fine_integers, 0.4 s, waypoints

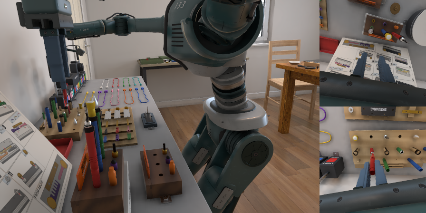R 565 -202 155, 2 0 -100, -34 94 0, 12. L 378 357 292, 2 -1 -100, -9 100 -1, 27. Base. Camera 232 785 354, -6 -95 -30, -100 7 -5
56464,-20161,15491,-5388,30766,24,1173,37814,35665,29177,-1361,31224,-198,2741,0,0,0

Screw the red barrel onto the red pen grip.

56289,-20489,12684,-5444,31020,-108,0,38113,35570,29141,-1363,31261,-178,2741,-7,13,0
